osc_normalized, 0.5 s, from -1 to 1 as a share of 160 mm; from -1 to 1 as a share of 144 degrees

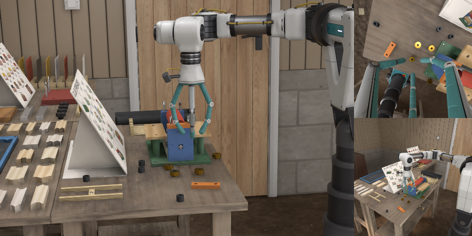R 492 -27 133, 0 2 -100, -13 -99 -2, 49, tips 0 -31 200, 27 15 199, -27 15 199. Base. Camera 753 1628 588, -13 -96 -24, -99 14 -2

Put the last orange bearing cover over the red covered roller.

[-0.086, 0.521, -0.337, -0.006, 0.005, -0.026, 0.44, 0.000, 0.000, 0.000, 0.000, 0.000, 0.000, 0.000, 0.000, 0.000, 0.000, 0.000, 0.000]
